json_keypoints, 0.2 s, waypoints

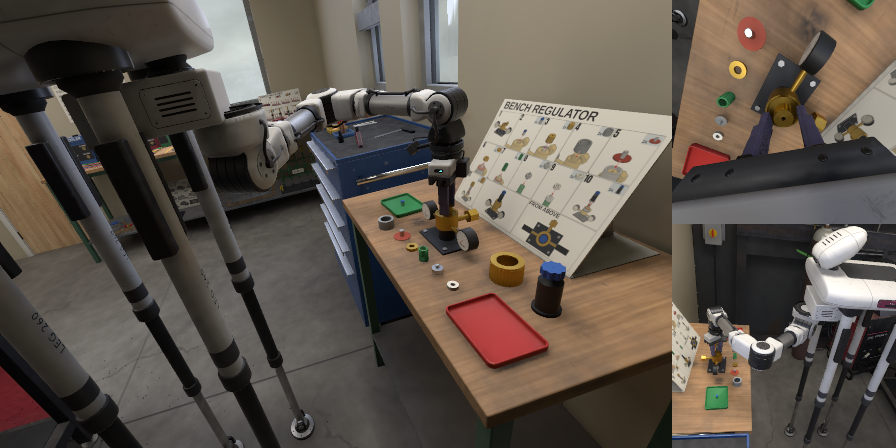R 660 -30 942, 0 0 -100, 73 69 0, 35. Base. Camera 309 -633 1282, 12 88 -46, 96 -22 -17
{"arm": {"points": [660.5, -29.9, 1062.1, 640.4, -48.8, 942.0, 680.6, -10.7, 942.1]}, "base": [0.0, 0.0, 0.000]}

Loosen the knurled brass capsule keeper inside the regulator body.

{"arm": {"points": [660.4, -29.9, 1061.0, 633.9, -37.7, 941.0, 686.9, -21.5, 941.0]}, "base": [-0.2, 0.0, 0.000]}
